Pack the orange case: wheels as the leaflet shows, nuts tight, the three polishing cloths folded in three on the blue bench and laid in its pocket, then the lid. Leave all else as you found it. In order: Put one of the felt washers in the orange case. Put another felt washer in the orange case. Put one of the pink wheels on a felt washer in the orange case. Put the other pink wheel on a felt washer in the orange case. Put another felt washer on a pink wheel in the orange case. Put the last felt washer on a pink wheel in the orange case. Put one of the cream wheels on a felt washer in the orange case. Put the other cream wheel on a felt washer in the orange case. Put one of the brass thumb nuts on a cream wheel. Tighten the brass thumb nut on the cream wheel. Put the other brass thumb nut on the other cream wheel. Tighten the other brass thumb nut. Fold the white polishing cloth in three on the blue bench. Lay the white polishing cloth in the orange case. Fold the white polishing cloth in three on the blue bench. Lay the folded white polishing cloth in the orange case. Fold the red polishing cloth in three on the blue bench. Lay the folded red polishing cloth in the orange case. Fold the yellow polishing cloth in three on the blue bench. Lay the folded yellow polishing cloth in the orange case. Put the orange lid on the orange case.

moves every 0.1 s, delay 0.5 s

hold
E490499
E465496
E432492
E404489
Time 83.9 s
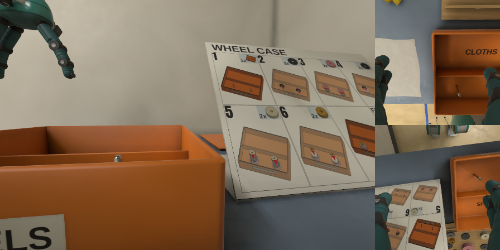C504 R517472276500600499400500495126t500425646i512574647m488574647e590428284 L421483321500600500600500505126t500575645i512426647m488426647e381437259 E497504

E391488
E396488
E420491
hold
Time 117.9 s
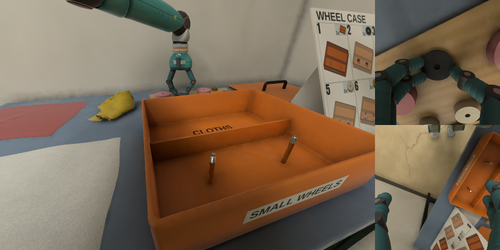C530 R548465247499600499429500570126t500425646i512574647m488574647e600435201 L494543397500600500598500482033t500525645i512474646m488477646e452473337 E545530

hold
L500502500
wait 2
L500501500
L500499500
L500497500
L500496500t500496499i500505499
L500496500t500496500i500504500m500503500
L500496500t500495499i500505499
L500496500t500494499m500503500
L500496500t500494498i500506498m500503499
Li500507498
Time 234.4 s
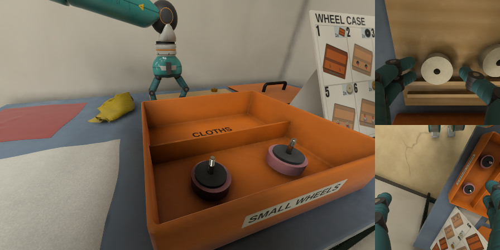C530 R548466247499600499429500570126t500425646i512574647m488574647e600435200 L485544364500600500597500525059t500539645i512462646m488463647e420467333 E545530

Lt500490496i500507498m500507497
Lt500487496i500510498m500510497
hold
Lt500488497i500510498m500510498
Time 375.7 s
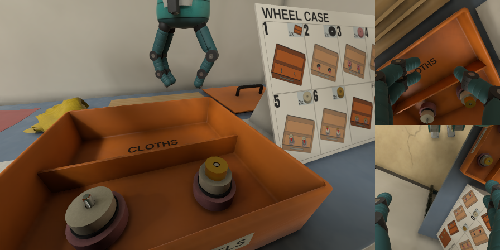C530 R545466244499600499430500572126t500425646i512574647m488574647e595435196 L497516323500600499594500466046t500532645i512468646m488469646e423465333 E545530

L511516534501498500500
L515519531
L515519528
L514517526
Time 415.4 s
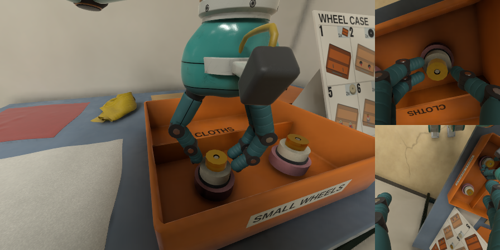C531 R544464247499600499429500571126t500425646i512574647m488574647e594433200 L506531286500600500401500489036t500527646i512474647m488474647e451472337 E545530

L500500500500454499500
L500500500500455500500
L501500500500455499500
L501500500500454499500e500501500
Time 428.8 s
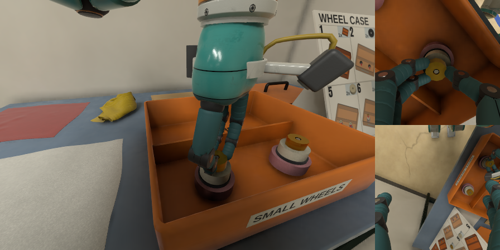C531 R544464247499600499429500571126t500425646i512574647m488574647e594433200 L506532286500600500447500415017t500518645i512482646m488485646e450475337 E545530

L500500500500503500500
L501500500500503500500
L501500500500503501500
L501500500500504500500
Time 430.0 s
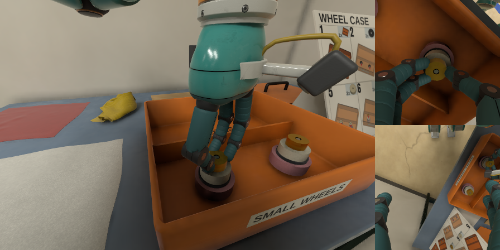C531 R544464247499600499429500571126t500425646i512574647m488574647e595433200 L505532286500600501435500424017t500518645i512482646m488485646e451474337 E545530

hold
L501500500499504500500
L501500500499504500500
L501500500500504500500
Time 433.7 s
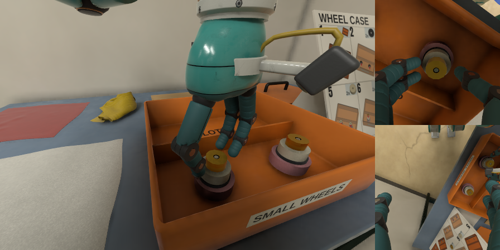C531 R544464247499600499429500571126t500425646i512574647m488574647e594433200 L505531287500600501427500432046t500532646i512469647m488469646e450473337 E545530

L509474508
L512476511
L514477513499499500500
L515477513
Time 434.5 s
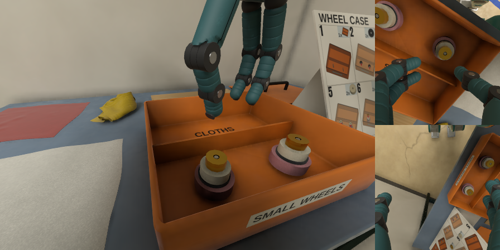C531 R544464247499600499429500571126t500425646i512574647m488574647e594433200 L510510290500600501427500432046t500532646i512469647m488469646e453462337 E545530

L509485508e502487497
L507490506
L504494504
hold
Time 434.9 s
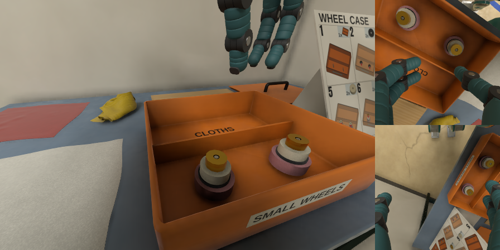C531 R544464247499600499429500571126t500425646i512574647m488574647e594433200 L516500296500600500427500431046t500532646i512469647m488469646e455456336 E545530

hold
hold
hold
hold
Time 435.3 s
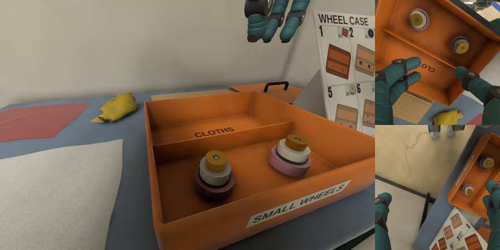C531 R543464247500600500429500571126t500425646i512574647m488574647e594433200 L520494300500600500428500431046t500532646i512469647m488469646e456450335 E545530

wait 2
B500500502
B498500508
B495501516
B493501526
B491501535
L500500500 B488501543
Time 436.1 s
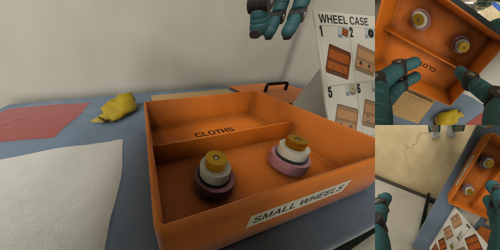C531 R544464247499600499429500571126t500425646i512574647m488574647e594433200 L521493300500600500427500431046t500532646i512469647m488469646e456450335 E545530

B486501550
B485501558
B483501564
B481501569
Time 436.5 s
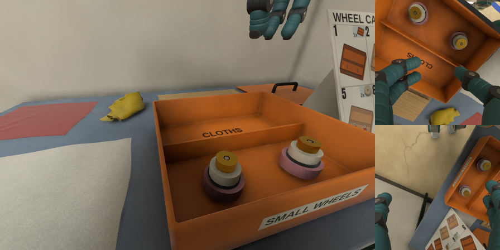C531 R542464248499600499427500569126t500425646i512574647m488574647e593433204 L517493301500600500429500429046t500532646i512469647m488469646e450450333 E545530

B480501573
B480501577
B479501579
B479501580
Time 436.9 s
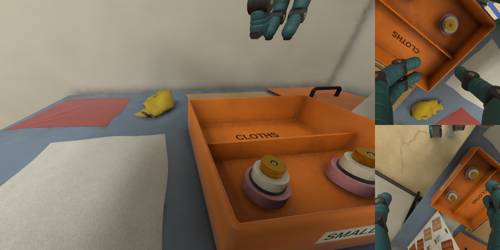C530 R548463248499600499428500569126t500425646i512574647m488574647e600432202 L524492300500600500429500430046t500532646i512469647m488469646e459449334 E545530

B479502580
B479502580
B479501577
B480501574
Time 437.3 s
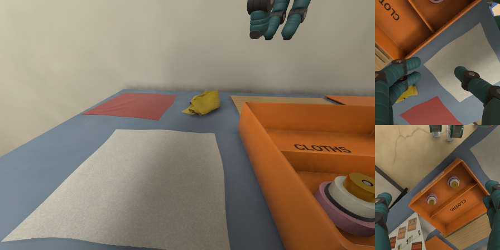C530 R542468246499600499427500568126t500425646i512574647m488574647e594437201 L517497299500600500430500429046t500532646i512469647m488469646e452454331 E545530

B481501569
B483501565
B484501559
B486501552
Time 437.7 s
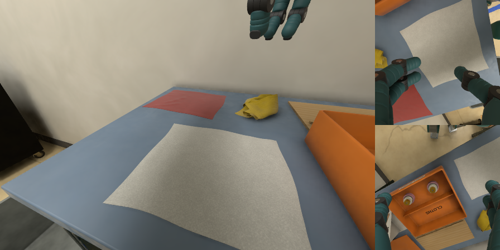C530 R545461248499600499427500569126t500425646i512574647m488574647e597430202 L521490300500600500430500429046t500532646i512469647m488469646e455447333 E545530

B488501544
B491501536
B493501527
B495501518
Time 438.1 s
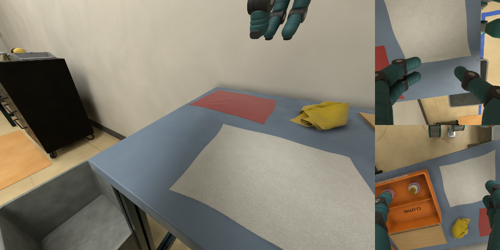C530 R545465244499600499428500570126t500425646i512574647m488574647e597434198 L521494297500600500429500430046t500532646i512469647m488469646e457451331 E545530

B498500509
hold
hold
hold
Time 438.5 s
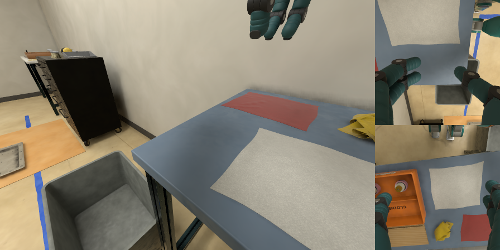C531 R548469246500600499428500569126t500425646i512574647m488574647e600438201 L524498298500600500429500429046t500532646i512469647m488469646e458455331 E545530

hold
hold
E490501
E465502
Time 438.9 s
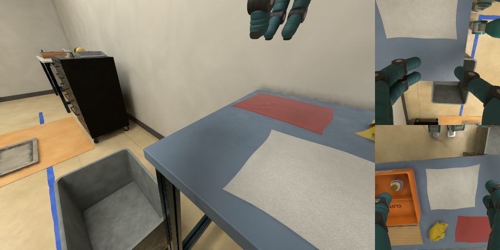C530 R549467246500600499429500570126t500425646i512574647m488574647e600436199 L526496299500600500428500431046t500532646i512469647m488469646e461453333 E545530

E432503
E401504
E381505
E378505
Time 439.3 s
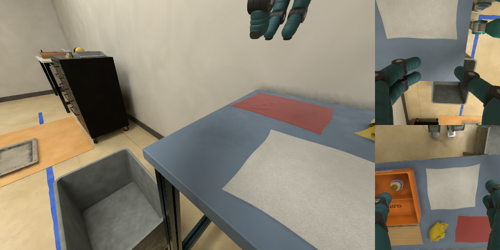C530 R549467246499600499429500570126t500425646i512574647m488574647e600436199 L526496299500600500428500431046t500532646i512469647m488469646e461453333 E545530

E392505
E421504
hold
hold
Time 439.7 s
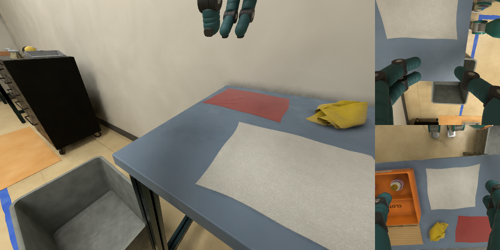C531 R542465257500600499418500557126t500425646i512574647m488574647e600434220 L510494306500600500441500420046t500532646i512469647m488469646e441451329 E531531

hold
hold
hold
hold
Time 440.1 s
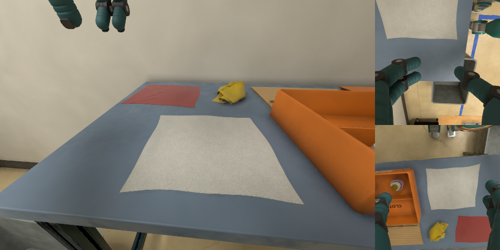C532 R525465273500600499401500510126t500425646i512574647m488574647e594434268 L474494299500600500487500401046t500532646i512469647m488469646e402451286 E502532

hold
R500501501500501500500t500507500i500493500m500493500 L500501500t500495500i500505500m500505500
R501503501500503500500t500512500i500488500m500488500e504495496 L501503500
R502504502500505500500t500511500i500489500m500489500e506493494 L501504499t500495500i500505500m500505500
R502504502500506500500t500509499i500490499m500490499e506493494 L501504498t500499500i500501500m500501500
R502506502500507500500t500507500i500489500m500489500e506495494 L501505499t500496499i500503499m500503499
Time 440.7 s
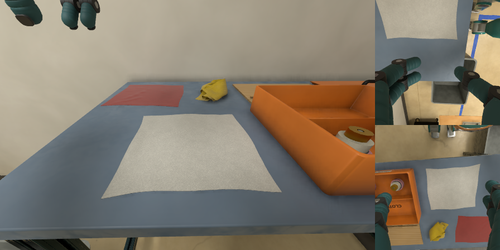C532 R515463271500600499400500499126t500425646i512574647m488574647e584432274 L461492292500600500498500400046t500532646i512469647m488469646e392449271 E500532

R503508503500508500500t500506500i500489500m500489500e507495494 L501507499500499500500t500498500i500502500m500502500
R503508504500509500500t500506500i500488500m500488500e508493493 L502508498t500496499i500503499
R503510505500511500500t500507500i500489500m500489500e507497495 L502511498t500493498i500506499m500505499
R504510505501513500500t500507500i500489500m500489500 L503510498t500499500i500501500m500501500
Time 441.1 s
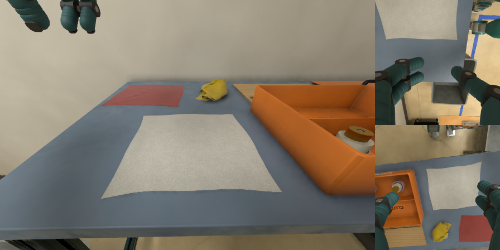C532 R516464272500600499400500506106t500438646i512561647m488561647e586430272 L462493292500600500498500400036t500527646i512474647m488474646e392450271 E500532

R505511505501514500500t500508500i500488500m500488500 L503511498500499500500t500502501i500499501
R505514506500514500500t500508500i500488500m500488500 L503513497
R505513507500515501500t500509500i500488500m500488500 L503512497
R505513506500516500500t500509500i500488500m500488500 L503512497
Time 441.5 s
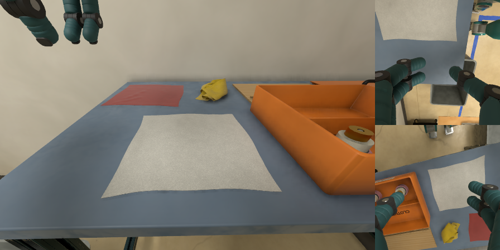C532 R517468274500600499402501520085t500445646i512547647m488547647e589428270 L463497291500600500499500400030t500523645i512477646m488476646e392451272 E500532

R505513506500515500500t500509500i500495500m500495500 L503512498500499500500
R505513506500515500500t500512500i500494500m500494500 L502513498
R505514506500515500500t500512500 L502513497500499500500
R505513506500515500500t500512500 L503513497
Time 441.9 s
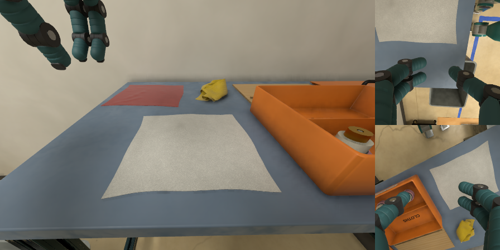C532 R519474276500600500409500541062t500455646i512534647m488534647e592430269 L464503290500600500500500400031t500525645i512477647m488477646e392454272 E500532

R505513506501516500500t500508498i500492498m500492498 L503512497
R504513506501516500500t500504500i500499500m500499500 L503512498500499500500
R505514506500515500500t500501500 L503513498
R505514506500515500500 L503513497
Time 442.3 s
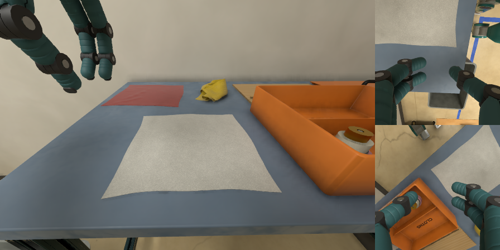C532 R521480279500600499421500561041t500467646i512526647m488526647e595432269 L465508289499600500501500400031t500525645i512476647m488477646e393457273 E500532

R505513507500515500500 L503513497
R505513506500515500500 L502513497
R504515506500516500500 L502513498
R502521505501516500500 L502512497
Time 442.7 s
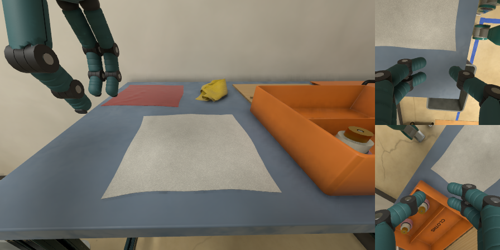C532 R523486282500600500438500578031t500475645i512523646m488523646e597434268 L466514288499600500502500400031t500525645i512476647m488477646e393460274 E500532

R500527503501515500500 L502512497
R498533501500515501500 L502513498
R497537501500515501500 L502513498
R497537501500514500500 L502512497
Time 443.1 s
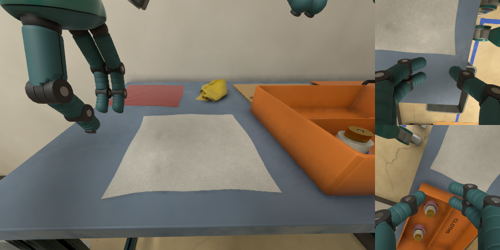C532 R525491284500600500455501590032t500475646i512524647m488524647e598436268 L467519287500600500502500400031t500525645i512476647m488477646e394463274 E500532

R497535501500514500500 L502511497
R497533500500511500500 L502511498
R498531500501506500500 L502510498
R499527500501503500500 L501508498
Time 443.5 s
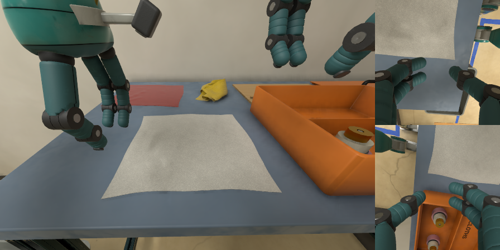C532 R525504285500600500478500598032t500475646i512524647m488524647e599441270 L468524286500600500502500400031t500525645i512476647m488477646e394466274 E500532

R500525500 L501507498
R500521500 L501506499500499500500
R500518501 L501506499
R500513501 L501504499
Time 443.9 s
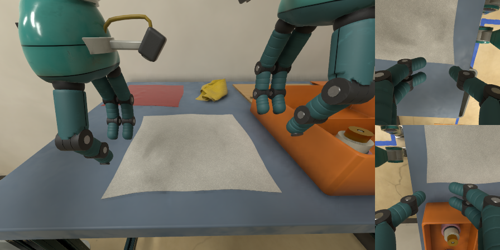C532 R524521285500600500496500600032t500475646i512524647m488524647e597450273 L469530284500600500502500400031t500525645i512476647m488477646e395470275 E500532

R500510500 L500503499
R500505500 L500501500
hold
R500500500
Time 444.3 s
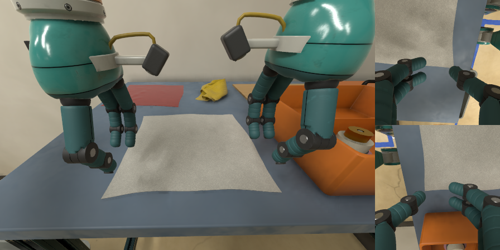C532 R524530285500600500498500600032t500475646i512524647m488524647e596455274 L469532284500600500503500400031t500525645i512476647m488477646e395471275 E500532

hold
hold
R500504501 L500505500
R500509501 L501510500
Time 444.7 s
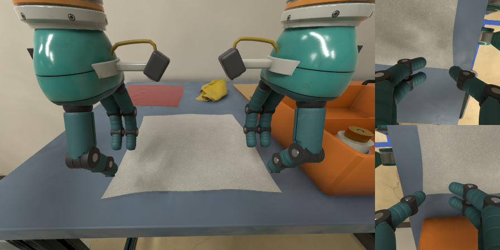C532 R524533285500600500498500600032t500475646i512524647m488524647e596458275 L470533283500600500503500400031t500525645i512476647m488477646e396472275 E500532

R499513501 L501513500
R499514502 L501514501
R500514502 L501514500501500499500
R500511501e498503502 L500511500
R500506501 L500506500500500500500
hold
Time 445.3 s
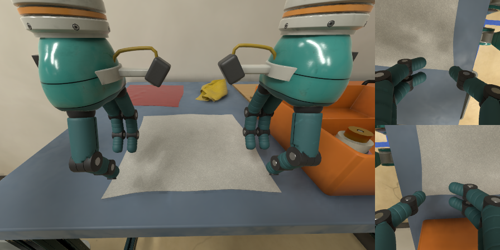C532 R524535285500600500498500600032t500475646i512524647m488524647e596459275 L470535283500600500503500400031t500525645i512476647m488477646e396474275 E500532

hold
hold
hold
R500501500 L499502500
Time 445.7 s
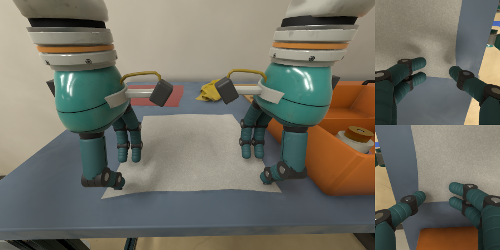C532 R523541286500600500498500600032t500475646i512524647m488524647e595462276 L470541283500600501503501400031t500525645i512476647m488477646e396477274 E500532

R500503500 L500503500
R500503500 L500503500
R500503500 L500503500
R499503500 L500503500
R499503499 L500503500
